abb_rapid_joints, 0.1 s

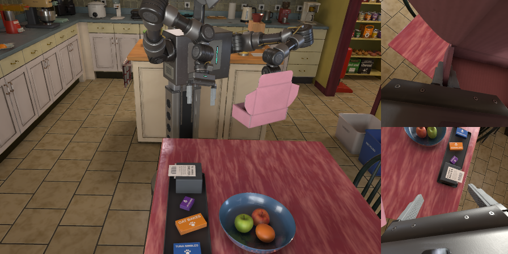R joints 136 21 -124 127 -71 3 3, 508 -241 337, 42 -23 -88, 0 -97 26, 110. L joints 108 32 -115 127 -69 -29 0, 540 214 209, 54 -2 -84, -3 -100 0, 9. Torso joints 714. Base. Camera 1464 -833 832, -76 43 -48, 48 88 3
T_ROB_R: MoveAbsJ [136.0,21.5,-124.0,127.0,-71.4,2.7,3.2], vmax, fine, tool0;
T_ROB_R: g_MoveTo 110.0;
T_ROB_L: MoveAbsJ [108.1,31.9,-114.6,126.6,-69.2,-29.0,0.4], vmax, fine, tool0;
T_ROB_L: g_MoveTo 8.9;
Set_torso [714.3];
Set_base [0.0,0.0,0.0];

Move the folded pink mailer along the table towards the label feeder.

T_ROB_R: MoveAbsJ [136.1,21.6,-124.0,127.2,-71.4,2.6,3.2], vmax, fine, tool0;
T_ROB_L: MoveAbsJ [108.1,31.9,-114.5,126.6,-69.2,-29.0,0.5], vmax, fine, tool0;
T_ROB_L: g_MoveTo 0.0;
Set_base [0.0,0.0,-1.4];
